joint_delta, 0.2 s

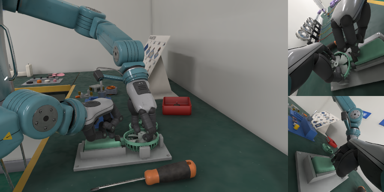R joints 1 28 -35 123 23 -33 -3, 381 -33 50, 34 37 -86, 60 62 51, 0, tips 21 44 80, 17 47 124, 6 44 74. L joints 79 20 -101 89 74 -36 -1, 453 -32 34, 0 0 -100, -28 96 0, 16, tips 17 -25 107, 17 -69 107, 6 -44 70. Torso joints 316. Base. Camera 375 -543 278, 16 95 -26, 98 -17 -3

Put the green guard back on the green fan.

R502498495475497498494500t500499500i503487494m500500500 L511502507509509488502499t500500500i500500500m500500504 T499 B500500500
